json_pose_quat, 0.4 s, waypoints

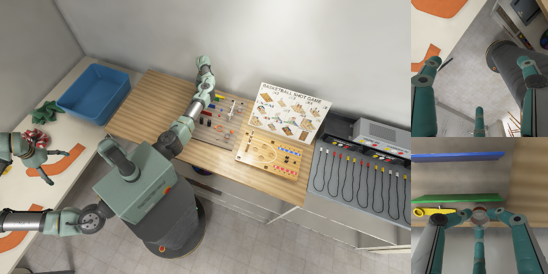R 324 -771 74, 0 0 -100, 98 -19 0, 31, tips 0 -24 146, 20 12 146, -20 11 146. L 399 212 329, 0 0 -100, 0 -100 0, 142, tips 0 82 147, 71 -41 147, -71 -41 147. Base. Camera -384 29 1277, 32 -37 -87, -76 -65 0
{"right": {"position": [0.324, -0.771, 0.074], "rotation": [0.000, 0.772, 0.636, -0.002], "gripper": 0.031, "thumb": [0.000, -0.024, 0.146], "index": [0.020, 0.012, 0.146], "middle": [-0.020, 0.011, 0.146]}, "left": {"position": [0.399, 0.212, 0.329], "rotation": [0.000, -1.000, 0.000, 0.001], "gripper": 0.142, "thumb": [0.000, 0.082, 0.147], "index": [0.071, -0.041, 0.147], "middle": [-0.071, -0.041, 0.147]}, "base": [0.000, 0.000, 0.000]}

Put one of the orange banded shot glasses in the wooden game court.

{"right": {"position": [0.296, -0.757, 0.130], "rotation": [0.000, 0.731, 0.683, -0.002], "gripper": 0.016, "thumb": [0.000, -0.012, 0.141], "index": [0.005, 0.003, 0.139], "middle": [-0.005, 0.003, 0.139]}, "left": {"position": [0.399, 0.213, 0.329]}}
